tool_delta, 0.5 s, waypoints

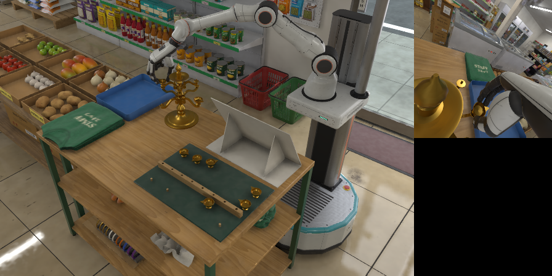R -247 1023 1852, 0 100 -3, -98 -1 -22, 36, tips 22 36 177, 34 93 178, 9 93 178, -14 61 79, -31 59 72. Base. Camera 2041, -1 61 79, 100 1 0

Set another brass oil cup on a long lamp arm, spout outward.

R500500508500500500486t501510498i499495499m500496499r500500500l501500500 B500500500
